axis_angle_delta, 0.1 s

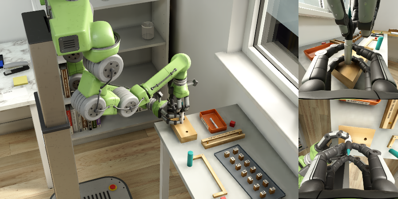R 441 -74 127, 0 1 -100, 13 -99 -1, 11, tips 19 -13 146, 18 14 146, -18 4 145, -18 -5 145. L 457 -69 67, 57 -82 0, -82 -57 0, 13, tips 18 14 145, 18 -14 146, -18 -15 146, -18 14 145. Base. Camera -183 -1490 1382, 25 75 -61, 95 -33 -1

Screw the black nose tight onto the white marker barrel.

right position: 0.1 1.0 0.0; rotation: 0.00 0.00 -1.00 30.5; gripper: 0.0; thumb: 0.0 2.4 -1.3; index: 0.0 -3.5 -2.0; middle: 0.0 -3.1 -2.1; ring: 0.0 3.0 -2.0
left position: 0.0 0.0 0.0; gripper: 0.0; thumb: 0.0 -2.9 -1.7; index: 0.1 4.2 -2.8; middle: 0.1 4.1 -2.7; ring: 0.1 -4.2 -2.9
base: 0.0 0.0 0.0
